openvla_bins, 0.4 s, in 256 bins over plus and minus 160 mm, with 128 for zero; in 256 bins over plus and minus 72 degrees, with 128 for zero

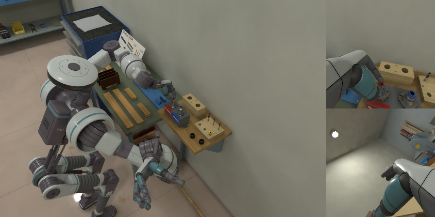R 3 272 824, 64 40 -66, -77 26 -58, 119, tips 21 -14 152, 30 130 154, 6 130 154. L 61 -71 1628, 48 78 40, -46 61 -64, 2, tips 22 -42 153, 25 -74 155, 9 -56 79. Camera 1217, -1 -72 -69

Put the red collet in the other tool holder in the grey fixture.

128 128 128 128 128 128 255 128 128 128 128 128 128 128 128 128 128 129 129 128 128 128 0 128 128 128 128 128 128 128 128 128
